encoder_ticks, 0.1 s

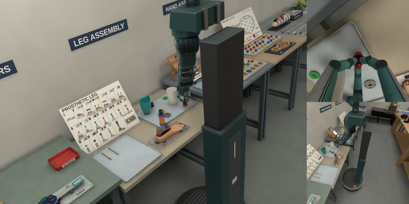R joints 42 29 49 -19 -41 -149, 446 -355 63, 1 0 -100, -48 88 0, 8, tips 0 -10 152, 12 7 152, -11 6 152. Torso joints 774. Base. Camera -763 989 1119, 66 -57 -50, -70 -70 -14
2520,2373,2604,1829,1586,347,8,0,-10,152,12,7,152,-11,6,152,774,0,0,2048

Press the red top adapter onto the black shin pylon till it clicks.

2504,2306,2769,1856,1491,310,0,0,4,144,-7,-4,140,7,-3,140,774,0,0,2048
